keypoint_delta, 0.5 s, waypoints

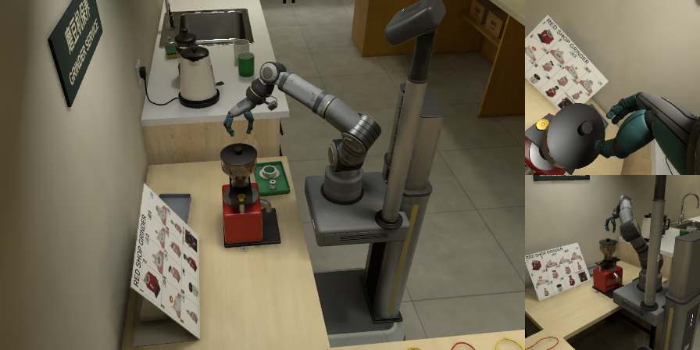R -81 838 1279, 0 100 1, -100 0 -9, 38, tips 13 14 104, 20 65 106, 5 65 105. Base. Camera 1252, -1 62 78, 100 1 0

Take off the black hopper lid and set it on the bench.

R493515485504500497495499498t500500500i500500500m500500500 B501500500
